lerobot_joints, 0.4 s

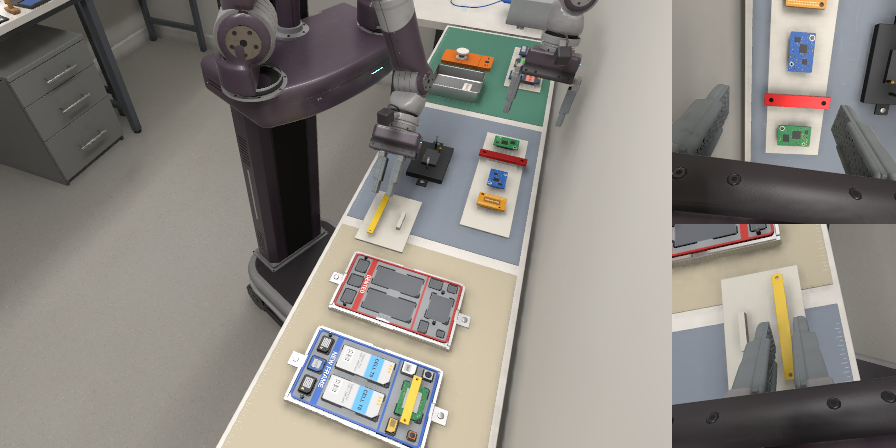R joints -48 10 75 75 130 -53 157, 331 -90 912, 28 -61 -74, -91 -41 0, 19. L joints 13 32 2 112 26 35 73, 457 220 1012, 9 -24 -97, -95 -31 -2, 94. Torso joints 762. Camera 756 -625 1550, -49 46 -74, 69 73 0
{"right_j1.pos": -48.4, "right_j2.pos": 10.2, "right_j3.pos": 74.6, "right_j4.pos": 75.5, "right_j5.pos": 129.7, "right_j6.pos": -52.7, "right_j7.pos": 157.4, "right_grip.pos": 20, "left_j1.pos": 12.6, "left_j2.pos": 31.9, "left_j3.pos": 2.0, "left_j4.pos": 111.6, "left_j5.pos": 26.1, "left_j6.pos": 34.9, "left_j7.pos": 73.5, "left_grip.pos": 100, "t1.pos": 762.0}

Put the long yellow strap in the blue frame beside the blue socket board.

{"right_j1.pos": -46.6, "right_j2.pos": 10.1, "right_j3.pos": 75.2, "right_j4.pos": 75.5, "right_j5.pos": 128.0, "right_j6.pos": -51.7, "right_j7.pos": 157.4, "right_grip.pos": 20, "left_j1.pos": 12.6, "left_j2.pos": 31.9, "left_j3.pos": 2.0, "left_j4.pos": 111.6, "left_j5.pos": 26.1, "left_j6.pos": 34.9, "left_j7.pos": 73.5, "left_grip.pos": 100, "t1.pos": 762.0}
